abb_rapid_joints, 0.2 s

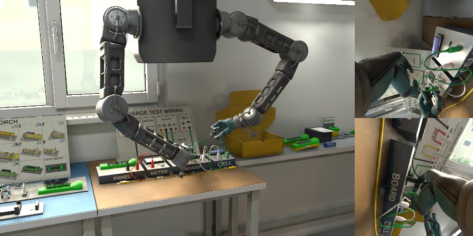R joints 15 12 -102 70 -62 57 -18, -62 117 74, -37 88 -29, -93 -34 16, 0, tips 17 36 107, 21 57 109, 6 46 63, -10 44 55. L joints 3 75 -93 115 -69 43 -28, -70 198 148, -5 -85 -52, 100 -5 -1, 13, tips 17 -27 106, 17 -67 108, 6 -44 74, -10 -40 66. Torso joints 531. Base. Camera 1320 -423 543, -93 30 -19, 31 95 -2
T_ROB_R: MoveAbsJ [15.3,12.5,-102.5,70.5,-61.6,57.3,-17.8], vmax, fine, tool0;
T_ROB_R: g_MoveTo 0.4;
T_ROB_R: Set_thumb [17.0,35.8,106.6];
T_ROB_R: Set_index [21.1,56.8,108.6];
T_ROB_R: Set_middle [6.5,45.6,62.8];
T_ROB_R: Set_ring [-10.1,43.7,54.9];
T_ROB_L: MoveAbsJ [3.1,74.9,-92.9,114.9,-68.8,42.7,-28.2], vmax, fine, tool0;
T_ROB_L: g_MoveTo 12.7;
T_ROB_L: Set_thumb [17.1,-27.4,106.4];
T_ROB_L: Set_index [17.3,-66.8,107.5];
T_ROB_L: Set_middle [6.5,-43.6,74.2];
T_ROB_L: Set_ring [-9.9,-39.9,65.8];
Set_torso [531.1];
Set_base [0.0,0.0,0.0];

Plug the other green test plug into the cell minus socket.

T_ROB_R: MoveAbsJ [15.1,12.1,-102.4,69.5,-61.4,57.6,-18.4], vmax, fine, tool0;
T_ROB_R: g_MoveTo 0.0;
T_ROB_R: Set_thumb [18.9,45.4,101.9];
T_ROB_R: Set_index [20.9,47.1,103.2];
T_ROB_R: Set_middle [6.5,45.6,62.9];
T_ROB_R: Set_ring [-10.1,43.7,54.8];
T_ROB_L: g_MoveTo 12.5;
T_ROB_L: Set_thumb [17.0,-27.1,105.9];
T_ROB_L: Set_index [17.6,-67.1,107.5];
T_ROB_L: Set_middle [6.5,-43.8,73.6];
T_ROB_L: Set_ring [-9.9,-40.3,65.4];
